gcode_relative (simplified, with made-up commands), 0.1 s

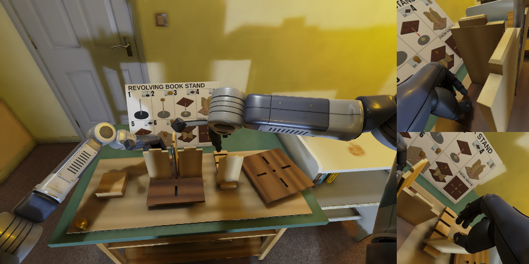R 512 -93 218, 1 -15 -99, 100 2 1, 15, tips 15 32 124, 24 62 126, 6 62 125, -10 40 66, -22 39 60. L 598 107 78, -12 -34 -93, -73 67 -15, 3, tips 15 -34 124, 16 -59 125, 6 -44 74, -10 -40 66, -21 -39 60. Base. Camera 119 -6 606, 76 -5 -64, -7 -100 0

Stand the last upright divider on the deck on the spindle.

T1 G91 G1 X-2.7 Y-14.7 Z-5.0 A-1.8 B0.1 C-0.2 S14.8
T2 G91 G1 X0.1 Y-0.6 Z-4.8 A-0.2 B0.1 C0.2 S3.5
